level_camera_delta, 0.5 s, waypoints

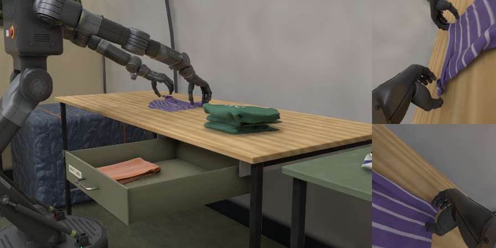R 57 252 2013, 3 100 3, 82 -4 57, 51, tips 15 14 124, 21 79 125, 4 79 125, -13 80 122, -28 82 109. L -114 239 2250, 33 89 33, -93 24 28, 50, tips 15 -14 124, 21 -79 125, 4 -79 125, -13 -79 122, -28 -82 109. Base. Camera 1062, 0 18 98, 100 0 0

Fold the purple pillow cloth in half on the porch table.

R503500500501500498501t500499500i500500500m500500500r501500500l500500500 L500499501500501500500t500500500i500500500m500500500r500500500 B500500500
